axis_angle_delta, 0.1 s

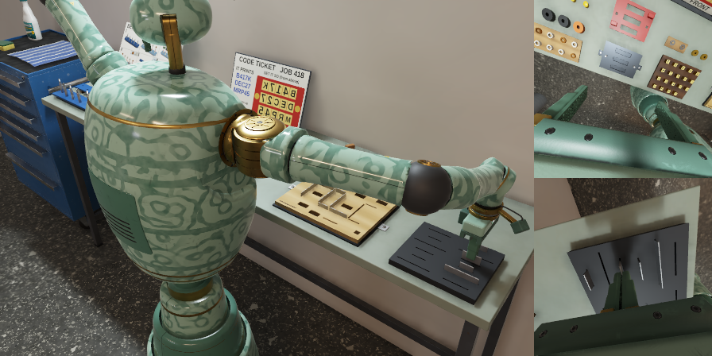R 405 -582 926, 0 0 -100, -100 -2 0, 1. L 337 460 1234, 0 0 -100, 15 -99 0, 110. Base. Camera -529 -812 1692, 61 58 -54, 67 -74 -3

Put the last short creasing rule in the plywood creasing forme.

right position: -0.4 1.6 1.8; rotation: -0.41 -0.84 -0.35 0.1; gripper: 0.0
left position: 0.0 0.0 0.0
base: 0.0 0.0 0.0
